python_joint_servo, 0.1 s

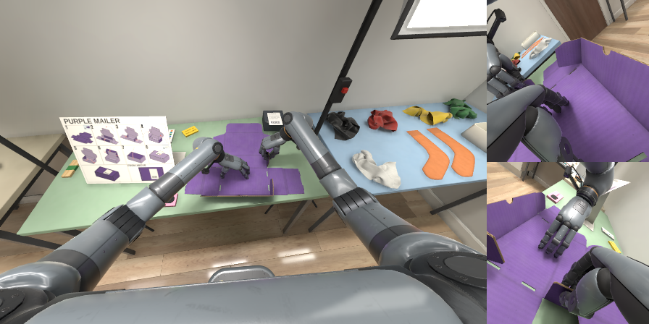R joints 34 24 -17 74 65 -84 -63, 609 -161 65, -1 -1 -100, 13 99 -1, 0, tips 16 40 122, 24 54 124, 6 56 123, -13 57 121. L joints 35 22 -41 80 69 -67 -55, 547 6 17, 2 -3 -100, 3 100 -2, 96, tips 18 10 122, 29 -106 123, 6 -107 124, -18 -107 121. Torso joints 654. Base. Head -4 52. Camera 121 -4 662, 62 -4 -79, -7 -100 0
right.servo_j([0.594, 0.414, -0.293, 1.291, 1.132, -1.461, -1.093])
right.gripper.move(0.000)
right.move_thumb(0.016, 0.040, 0.122)
right.move_index(0.024, 0.054, 0.124)
right.move_middle(0.006, 0.056, 0.123)
right.move_ring(-0.013, 0.057, 0.121)
left.servo_j([0.603, 0.382, -0.718, 1.402, 1.200, -1.177, -0.956])
left.gripper.move(0.096)
left.move_thumb(0.018, 0.010, 0.122)
left.move_index(0.029, -0.106, 0.123)
left.move_middle(0.006, -0.107, 0.124)
left.move_ring(-0.018, -0.107, 0.121)
torso.move(0.654)
base.move(0.000, 0.000, 0.000)
head.move(-0.072, 0.908)

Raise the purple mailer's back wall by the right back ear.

right.servo_j([0.494, 0.431, -0.289, 1.447, 1.099, -1.438, -1.067])
right.move_thumb(0.019, 0.051, 0.118)
right.move_index(0.023, 0.048, 0.121)
right.move_middle(0.006, 0.053, 0.122)
right.move_ring(-0.013, 0.054, 0.120)
left.servo_j([0.620, 0.360, -0.755, 1.341, 1.167, -1.178, -0.940])
left.move_thumb(0.018, 0.008, 0.122)
left.move_middle(0.006, -0.104, 0.127)
torso.move(0.653)
